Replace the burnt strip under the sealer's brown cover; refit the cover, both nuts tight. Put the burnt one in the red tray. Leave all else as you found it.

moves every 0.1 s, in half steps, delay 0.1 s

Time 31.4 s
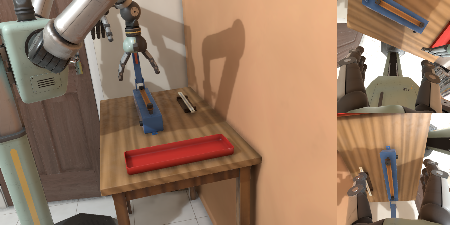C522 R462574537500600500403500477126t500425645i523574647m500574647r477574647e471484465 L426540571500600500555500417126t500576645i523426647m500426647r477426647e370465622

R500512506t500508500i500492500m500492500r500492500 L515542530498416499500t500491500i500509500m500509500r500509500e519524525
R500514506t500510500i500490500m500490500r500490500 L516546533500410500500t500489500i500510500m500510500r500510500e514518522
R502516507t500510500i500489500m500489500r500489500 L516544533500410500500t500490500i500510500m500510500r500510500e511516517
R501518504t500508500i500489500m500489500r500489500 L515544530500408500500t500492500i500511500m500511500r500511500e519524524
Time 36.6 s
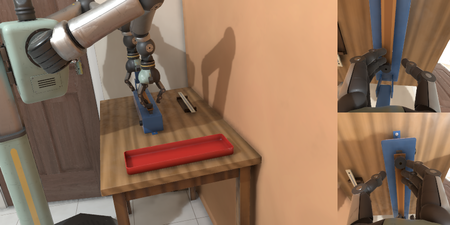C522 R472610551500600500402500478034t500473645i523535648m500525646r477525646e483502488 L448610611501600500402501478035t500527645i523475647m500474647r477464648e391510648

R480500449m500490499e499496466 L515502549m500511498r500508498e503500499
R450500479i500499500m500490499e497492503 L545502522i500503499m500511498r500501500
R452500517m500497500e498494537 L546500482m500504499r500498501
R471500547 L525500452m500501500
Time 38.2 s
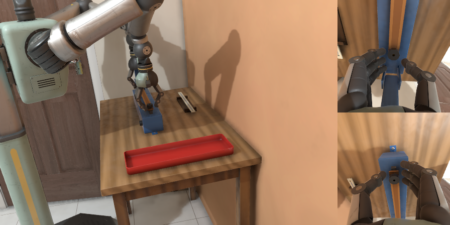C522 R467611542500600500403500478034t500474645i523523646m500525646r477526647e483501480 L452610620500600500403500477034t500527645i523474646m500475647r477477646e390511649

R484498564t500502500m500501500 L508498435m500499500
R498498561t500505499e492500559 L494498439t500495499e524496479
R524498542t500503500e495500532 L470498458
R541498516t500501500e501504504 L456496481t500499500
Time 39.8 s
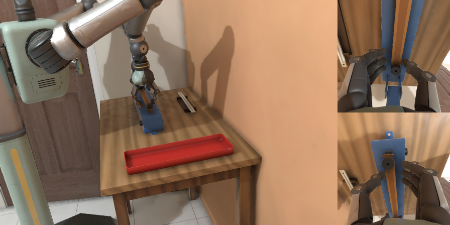C522 R465611554500600500403500478035t500472645i523525646m500524646r477525646e482500493 L455610609500600500403500477034t500528645i523475646m500476646r477475647e396511644

R534500480e507506473 L460498518
R524498449e507500449 L474498550
R518500428e505500436 L476500570r500510498
R511498432i500488499e503500436 L486500567r500514497
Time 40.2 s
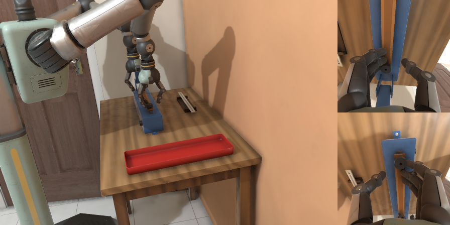C522 R472611551500600500402500478034t500473645i523534648m500525647r477525646e483501488 L448610611501600500402501478034t500527645i523475646m500475646r477464648e391510648

R481500449e500500464 L515502549m500510499
R450500481i500498500m500491499e499498504 L546502520m500510499r500501500
R451500519i500501500m500497500e498498537 L544502481m500504500
R472498550m500499500e497498558 L525498452m500501500r500498501
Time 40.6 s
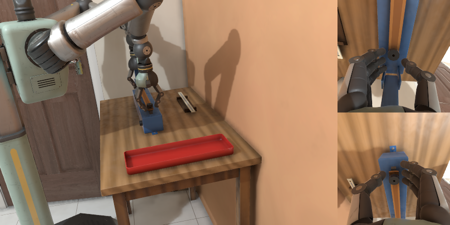C522 R468611542500600500403500478035t500473645i523523646m500525647r477526647e483501480 L452610620500600500403500477035t500527645i523474647m500475647r477477646e390511649

R486498565m500501500e497502564 L507498437t500498499m500499500
R498498563t500506499e497504558 L494496439t500495499
R524498542t500503499e498504531 L470498458t500497499
R541498516 L456498481t500499500
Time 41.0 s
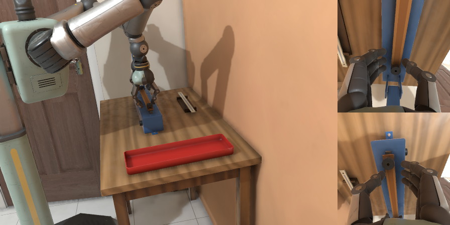C522 R465611554500600500403500478035t500472645i523525647m500525647r477525646e482500493 L455610609500600500403500477034t500528645i523475646m500475647r477476647e396511644

R533498478 L462498519
R522498448 L472498550
R518500428i500493499 L476502570r500509498
R512498434i500489498 L486500567r500514497
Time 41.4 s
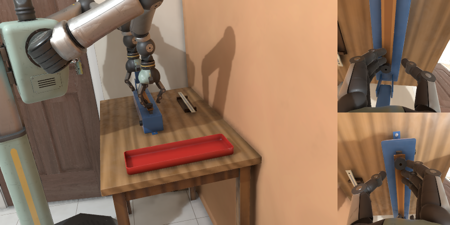C522 R472611551500600500402500478034t500474645i523534648m500525647r477525646e483501488 L448610611501600500402501478035t500527645i523475646m500474647r477464648e391511649

R481500451i500494499m500490498e498496468 L515502549m500510498r500507498
R448500480i500499500m500491498e496492505 L546502520m500511498r500501500
R451500519m500497499e497496539 L544500481m500504499
R473500548e499502559 L525498452m500501500r500498501
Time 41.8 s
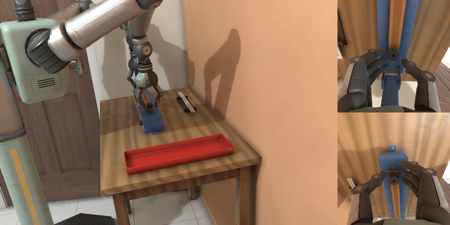C522 R467610542500600500403500478034t500474645i523524646m500525646r477526647e483500480 L452610620500600500403500477034t500527645i523474647m500475646r477477646e390512650

R486498565t500503500m500501501e497502564 L507498437m500499500
R498498561e495502558 L494498439t500495499
R524498542 L470498458
R539498516 L456498481t500499499
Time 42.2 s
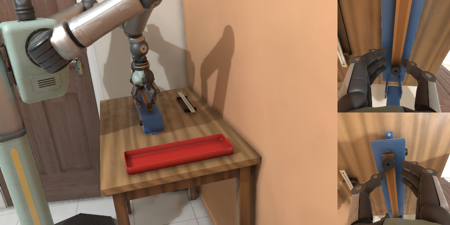C522 R465611554500600500403500478035t500472645i523525647m500525647r477525646e482500493 L455610609500600500403500477034t500528645i523475646m500476646r477475647e396512645

R535498478 L462498519e469494521
R524498449 L472498550
R518500428i500493499 L476500570r500509498
R510498434i500488498 L486500567r500514497
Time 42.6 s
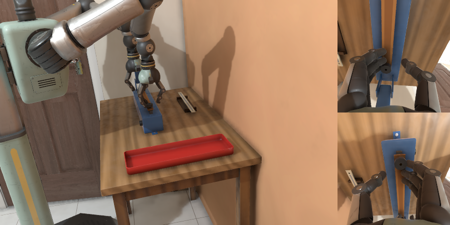C522 R472611551500600500402500478034t500473645i523534648m500525647r477525646e483501488 L448610611501600500402501478034t500527644i523475646m500474646r477465648e391511649

R481500449i500494499m500491498e499496466 L514502551m500510499
R450500481i500499500m500491498e496492505 L545500522t500500501m500511499r500502500
R451500519m500497499r500497500e497494539 L544500481m500504500r500498501
R471500543r500499500 L524500455m500501500
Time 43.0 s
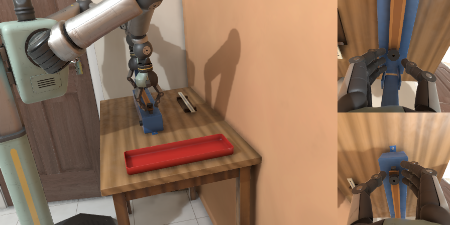C522 R468611542500600500403500478034t500474645i523524646m500525647r477526647e483500481 L452610620500600500403500477034t500527644i523474647m500475647r477478646e390511650

R483498538m500501500 L510498463m500498500
Rt500506499 L505498487t500495499
Rt500506498 Lt500495499m500499500
Rt500507498 Lt500494498
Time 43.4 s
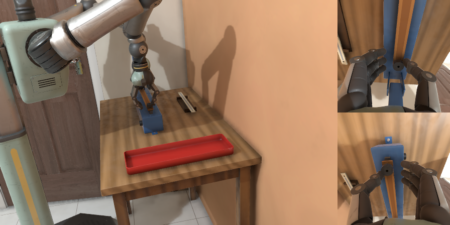C522 R464611549501600500403501478038t500469646i523524647m500525646r477525647e482500488 L455610614500600500403500477037t500530646i523475646m500475647r477475647e395512646

Lt500494498
Rt500508498 Lt500493498
Rt500508498
Rt500509498 L500496500t500493498
